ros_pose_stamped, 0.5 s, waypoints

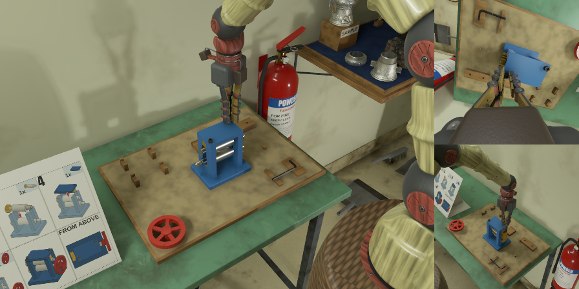R 618 -103 182, -1 0 -100, -16 99 0, 10. Base. Camera -43 548 880, 56 -51 -65, -69 -73 -2
pose: {position: {x: 0.6184, y: -0.1032, z: 0.1821}, orientation: {x: 0.081, y: -0.997, z: -0.001, w: 0.003}}
gripper: {position: 0.0103}
base: {forward: 0.0000, left: 0.0000, turn_left: 0.000}

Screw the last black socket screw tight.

pose: {position: {x: 0.6185, y: -0.1033, z: 0.1823}, orientation: {x: 0.022, y: -1.000, z: -0.001, w: 0.003}}
gripper: {position: 0.0003}
base: {forward: 0.0002, left: 0.0000, turn_left: 0.000}
